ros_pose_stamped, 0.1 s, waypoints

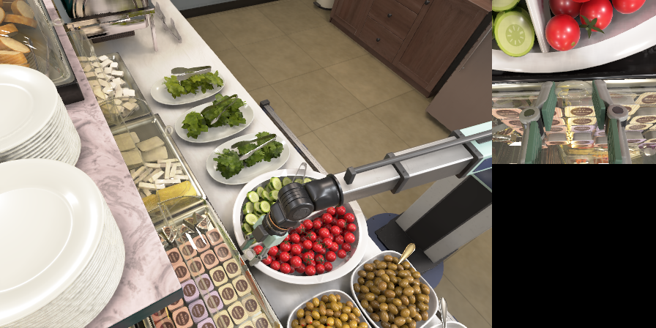R 884 -184 870, 44 0 -90, 0 100 0, 38. Base. Camera 1139 54 1717, -38 -48 -79, -85 51 10
pose: {position: {x: 0.8839, y: -0.1843, z: 0.8701}, orientation: {x: 0.001, y: 0.974, z: -0.001, w: 0.225}}
gripper: {position: 0.0378}
base: {forward: 0.0000, left: 0.0000, turn_left: 0.000}

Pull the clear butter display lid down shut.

pose: {position: {x: 0.8850, y: -0.1845, z: 0.8599}, orientation: {x: 0.000, y: 0.976, z: 0.000, w: 0.216}}
gripper: {position: 0.0297}
